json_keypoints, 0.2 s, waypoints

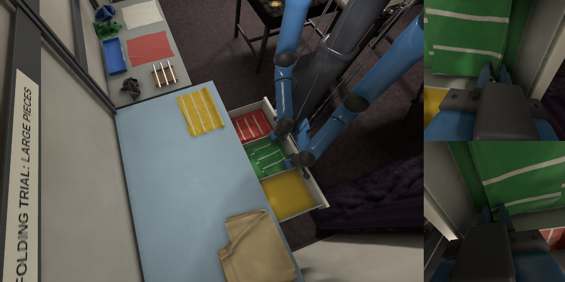R 339 32 712, 0 0 -100, 88 -48 0, 23. L 410 166 711, -9 -19 -98, -88 48 -1, 22. Base. Camera 923 110 1826, -28 -30 -91, -67 74 -4
{"right": {"points": [338.9, 32.3, 831.9, 319.9, 42.2, 711.9, 357.2, 21.6, 711.9]}, "left": {"points": [421.2, 187.8, 828.6, 391.7, 175.6, 711.1, 428.4, 155.6, 711.4]}, "base": [0.0, 0.0, 0.000]}

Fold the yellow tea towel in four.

{"right": {"points": [328.9, 39.5, 833.9, 310.3, 49.7, 713.9, 347.8, 29.4, 713.9]}, "left": {"points": [410.4, 193.7, 830.7, 380.7, 181.9, 713.1, 417.4, 161.9, 713.3]}, "base": [0.2, 0.1, 0.001]}
